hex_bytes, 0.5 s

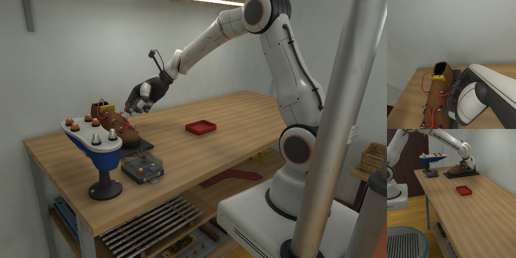R -241 345 991, -42 69 -59, -60 28 75, 0, tips 25 55 155, 26 77 157, 9 63 96, -14 59 85, -31 57 77. Base. Camera 445, 2 37 93, 100 -4 0

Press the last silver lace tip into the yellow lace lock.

91E7837E865B6C0BE2FFF80581880280080080080180D7D97F480C7DF7F880A7E6800800800
